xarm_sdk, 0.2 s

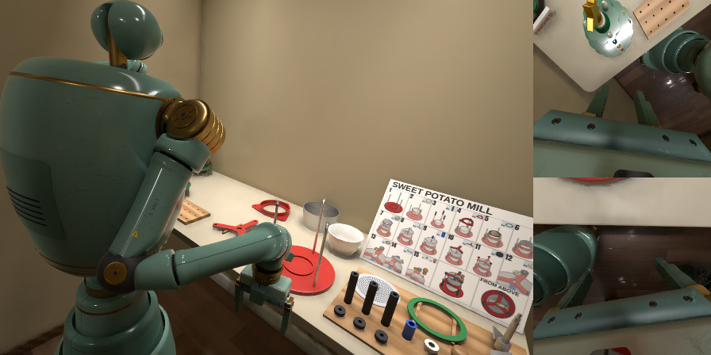R 60 -450 0, 0 0 -100, 0 -100 0, 110. L 354 296 326, 1 -1 -100, -90 -43 0, 44. Base. Camera -387 -610 508, 87 37 -32, 42 -90 11
right.set_servo_cartesian([60.3, -449.7, -0.5, -180.0, 0.0, 0.0])
right.set_gripper_position(850)
left.set_servo_cartesian([354.2, 296.2, 326.4, 180.0, -0.7, -64.3])
left.set_gripper_position(344)
base.move(0.0, 0.0, 0.0)

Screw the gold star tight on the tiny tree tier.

finish()
